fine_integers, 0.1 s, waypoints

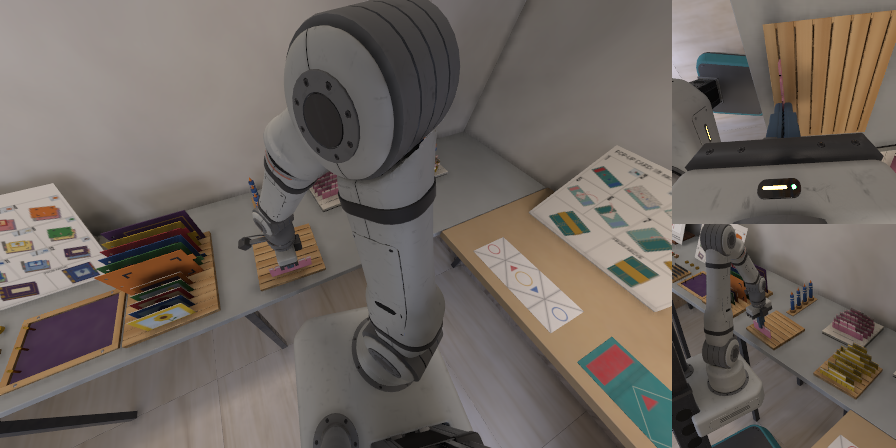R 330 210 880, 0 0 -100, 99 16 0, 1. Camera -3 136 1482, 60 -12 -79, -19 -98 0
33024,21028,88042,20338,23936,69,130

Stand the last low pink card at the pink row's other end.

37216,17803,91683,20368,23962,37,30
